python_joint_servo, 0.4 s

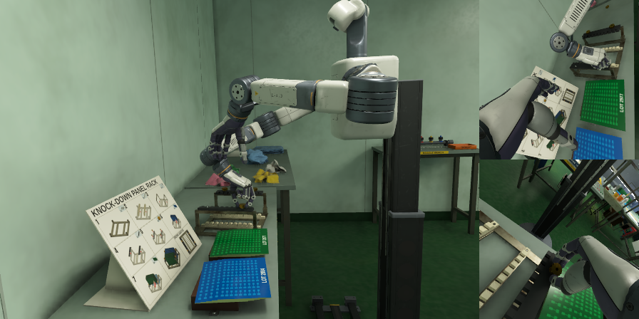R joints 67 -5 -90 45 100 -98 -129, 480 39 954, 1 0 -100, -100 0 -1, 20, tips 14 30 124, 24 65 125, 6 64 125, -10 40 65, -21 39 59. L joints 55 77 -51 116 96 -61 -17, 476 295 1174, 0 -1 -100, -64 77 -1, 96, tips 15 12 123, 21 -106 124, 4 -106 125, -13 -107 122, -28 -104 102. Torso joints 872. Base. Camera 357 1312 1336, 10 -98 -16, -99 -9 -5
right.servo_j([1.161, -0.079, -1.571, 0.792, 1.746, -1.717, -2.255])
right.gripper.move(0.020)
right.move_thumb(0.014, 0.030, 0.124)
right.move_index(0.024, 0.065, 0.125)
right.move_middle(0.006, 0.064, 0.125)
right.move_ring(-0.010, 0.040, 0.065)
right.move_little(-0.021, 0.039, 0.059)
left.servo_j([0.959, 1.351, -0.894, 2.019, 1.669, -1.066, -0.292])
left.gripper.move(0.096)
left.move_thumb(0.015, 0.012, 0.123)
left.move_index(0.021, -0.106, 0.124)
left.move_middle(0.004, -0.106, 0.125)
left.move_ring(-0.013, -0.107, 0.122)
left.move_little(-0.028, -0.104, 0.102)
torso.move(0.872)
base.move(0.000, 0.000, 0.000)

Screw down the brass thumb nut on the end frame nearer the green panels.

right.servo_j([1.071, 0.231, -1.457, 1.195, 1.766, -1.243, -1.423])
right.gripper.move(0.003)
right.move_thumb(0.019, 0.064, 0.109)
right.move_index(0.022, 0.049, 0.119)
right.move_middle(0.006, 0.048, 0.118)
right.move_ring(-0.009, 0.040, 0.061)
right.move_little(-0.020, 0.039, 0.055)
left.servo_j([0.956, 1.352, -0.895, 2.019, 1.668, -1.062, -0.294])
torso.move(0.873)
